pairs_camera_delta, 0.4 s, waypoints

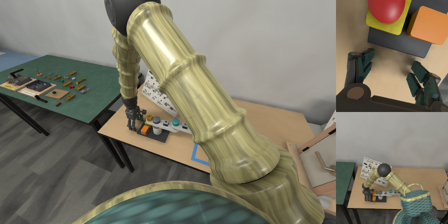R -219 84 870, -1 71 71, -35 66 -66, 84. Base. Head -16 45. Camera 696, 0 -71 -71

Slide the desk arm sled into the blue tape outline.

position x=+24 y=+10 z=-3 rotation rx=+0.2 ry=-0.6 rz=-0.8 | base forward=+0 left=+0 turn_left=+0.0 | head pan=+0.1 tilt=+0.0
